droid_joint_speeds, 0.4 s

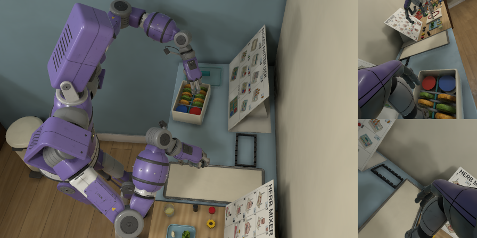R joints 60 35 -47 129 31 -106 60, 435 -101 183, -1 0 -100, 100 -1 -1, 63, tips 15 8 125, 23 86 125, 6 85 126, -10 40 66. L joints 104 80 -104 101 119 -51 -58, 415 317 137, 0 0 -100, -43 90 0, 54, tips 15 -12 125, 24 -82 126, 6 -82 125, -10 -40 66. Torso joints 504. Base. Camera 512 -770 1395, -9 58 -81, 100 5 -8

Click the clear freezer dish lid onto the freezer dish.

[0.00, 0.00, 0.00, 0.00, 0.00, 0.00, 0.00, 0.34, 0.000, 0.000, 0.000, 0.000, 0.000, 0.000, 0.000, 0.000, 0.000, 0.000, 0.000, 0.000, -0.03, 0.27, -0.01, 0.26, -0.91, 0.47, 1.57, 0.66, 0.000, -0.008, 0.000, 0.000, 0.020, 0.001, 0.000, 0.022, 0.001, 0.000, 0.000, 0.000, 0.000, 0.000, 0.000, 0.000]
